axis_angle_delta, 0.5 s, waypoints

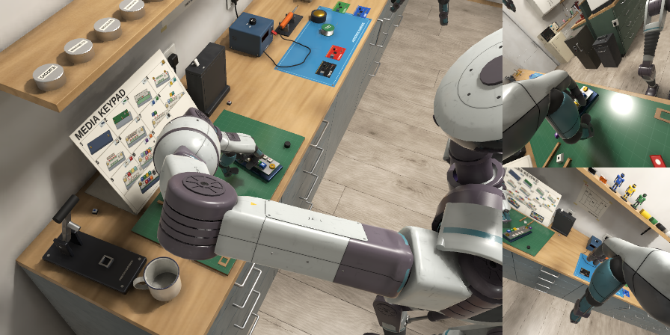R 326 -561 406, 0 0 -100, 100 -9 0, 119, tips 21 -14 152, 30 130 154, 6 130 155. L 647 -62 73, -2 -6 -100, 60 80 -6, 11, tips 24 -36 133, 26 -81 137, 9 -54 92. Camera 262 696 1097, 27 -58 -77, -90 -43 1

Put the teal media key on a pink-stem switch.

right position: 0.1 -0.1 0.0; rotation: -0.50 0.86 -0.07 0.3; thumb: 0.0 0.0 0.0; middle: 0.0 0.0 0.0
left position: -0.6 8.7 -0.1; rotation: 0.00 0.04 -1.00 39.6; gripper: 1.2; thumb: 0.0 0.0 0.0; index: 0.0 0.0 0.0; middle: 0.0 0.0 0.0
